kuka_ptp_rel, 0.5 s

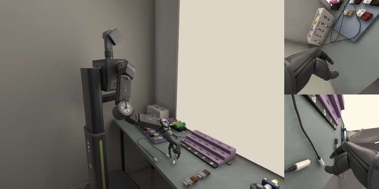R joints -37 28 18 96 -16 -71 55, 149 -573 43, -50 -28 -82, 49 -87 0, 15, tips 12 20 104, 13 59 105, 5 37 62, -8 34 55, -18 33 50. L joints -26 18 -26 133 162 81 -170, 282 162 121, -11 33 -94, -95 24 20, 14, tips 13 -20 105, 13 -58 105, 6 -37 63, -9 -34 55, -18 -33 49. Torso joints 876. Base. Camera -474 -1055 574, 61 77 -19, 78 -63 -2

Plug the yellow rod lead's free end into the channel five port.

R: PTP_REL {A1 3.50, A2 -1.08, A3 -1.96, A4 -6.22, A5 -2.30, A6 2.82, A7 1.84}
R: GRIP(5.5)
R: SET_thumb({thumb_x -0.1, thumb_y 6.5, thumb_z 0.4})
R: SET_index({index_x 0.2, index_y -7.7, index_z 0.1})
L: GRIP(13.8)
